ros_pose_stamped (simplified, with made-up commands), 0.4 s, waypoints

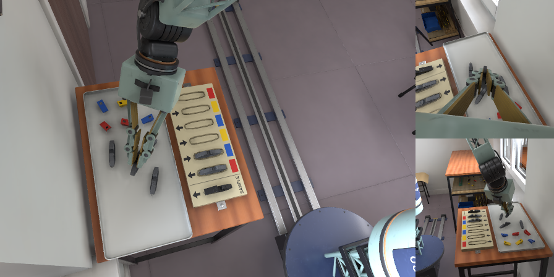R 738 -446 79, 31 47 -82, 85 -53 2, 10. Base. Camera 729 -168 805, -22 -36 -91, -96 26 13
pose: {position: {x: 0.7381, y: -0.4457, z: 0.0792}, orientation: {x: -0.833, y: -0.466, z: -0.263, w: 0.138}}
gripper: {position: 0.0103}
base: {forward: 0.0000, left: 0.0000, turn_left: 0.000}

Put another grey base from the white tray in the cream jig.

pose: {position: {x: 0.6430, y: -0.5098, z: 0.0799}, orientation: {x: -0.923, y: -0.249, z: -0.284, w: 0.075}}
gripper: {position: 0.0003}
base: {forward: 0.0000, left: -0.0004, turn_left: 0.000}
